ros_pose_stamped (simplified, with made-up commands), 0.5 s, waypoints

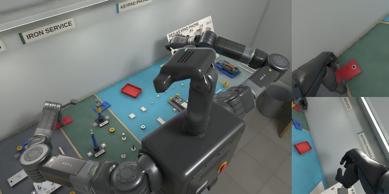R 480 -397 1089, 52 -20 -83, 76 55 35, 4, tips 17 33 106, 18 61 108, 6 43 74, -10 40 66, -22 39 59. L 667 228 823, 0 0 -100, -100 9 0, 36, tips 16 -12 111, 15 -82 113, 6 -44 74, -10 -40 66, -21 -39 59. Base. Camera -185 351 1743, 54 -46 -71, -64 -77 1
right_pose: {position: {x: 0.4801, y: -0.3975, z: 1.0886}, orientation: {x: 0.470, y: 0.832, z: 0.044, w: 0.290}}
right_gripper: {position: 0.0041}
right_thumb: {thumb_x: 0.0174, thumb_y: 0.0331, thumb_z: 0.1064}
right_index: {index_x: 0.0180, index_y: 0.0612, index_z: 0.1077}
right_middle: {middle_x: 0.0064, middle_y: 0.0434, middle_z: 0.0739}
right_ring: {ring_x: -0.0096, ring_y: 0.0399, ring_z: 0.0655}
right_little: {little_x: -0.0216, little_y: 0.0391, little_z: 0.0592}
left_pose: {position: {x: 0.6666, y: 0.2278, z: 0.8228}, orientation: {x: 0.676, y: -0.737, z: 0.002, w: 0.001}}
left_gripper: {position: 0.0359}
left_thumb: {thumb_x: 0.0156, thumb_y: -0.0117, thumb_z: 0.1115}
left_index: {index_x: 0.0153, index_y: -0.0816, index_z: 0.1126}
left_middle: {middle_x: 0.0061, middle_y: -0.0436, middle_z: 0.0744}
left_ring: {ring_x: -0.0096, ring_y: -0.0401, ring_z: 0.0664}
left_little: {little_x: -0.0215, little_y: -0.0394, little_z: 0.0592}
base: {forward: 0.0000, left: 0.0000, turn_left: 0.000}

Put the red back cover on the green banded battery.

right_pose: {position: {x: 0.4798, y: -0.3974, z: 1.0886}, orientation: {x: 0.470, y: 0.832, z: 0.044, w: 0.291}}
right_thumb: {thumb_x: 0.0173, thumb_y: 0.0332, thumb_z: 0.1064}
right_index: {index_x: 0.0181, index_y: 0.0612, index_z: 0.1076}
right_middle: {middle_x: 0.0064, middle_y: 0.0435, middle_z: 0.0741}
right_ring: {ring_x: -0.0096, ring_y: 0.0399, ring_z: 0.0656}
right_little: {little_x: -0.0215, little_y: 0.0391, little_z: 0.0592}
left_pose: {position: {x: 0.6586, y: 0.2294, z: 0.8109}, orientation: {x: 0.676, y: -0.737, z: 0.001, w: 0.001}}
left_gripper: {position: 0.0356}
left_thumb: {thumb_x: 0.0155, thumb_y: -0.0116, thumb_z: 0.1114}
left_index: {index_x: 0.0154, index_y: -0.0815, index_z: 0.1127}
left_middle: {middle_x: 0.0061, middle_y: -0.0437, middle_z: 0.0745}
left_ring: {ring_x: -0.0096, ring_y: -0.0401, ring_z: 0.0665}
left_little: {little_x: -0.0212, little_y: -0.0394, little_z: 0.0588}
base: {forward: -0.0001, left: 0.0000, turn_left: 0.000}
